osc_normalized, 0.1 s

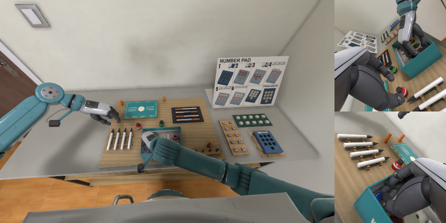R 348 74 854, 0 15 -99, 91 40 6, 11, tips 14 34 125, 25 60 125, 6 62 125. L 436 220 953, 2 -20 -98, -7 98 -20, 17, tips 15 -25 125, 15 -70 125, 6 -43 74. Base. Camera 132 -5 1391, 62 -4 -78, -6 -100 0

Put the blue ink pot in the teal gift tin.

[0.000, 0.000, 0.000, 0.000, 0.000, 0.000, 0.71, 0.000, -0.009, 0.001, 0.001, 0.009, 0.000, 0.000, 0.009, -0.001, 0.000, 0.000, 0.000, 0.000, 0.000, 0.000, 0.65, 0.000, 0.000, 0.000, 0.000, 0.000, 0.000, 0.000, 0.000, 0.000, 0.000, 0.000, 0.000]
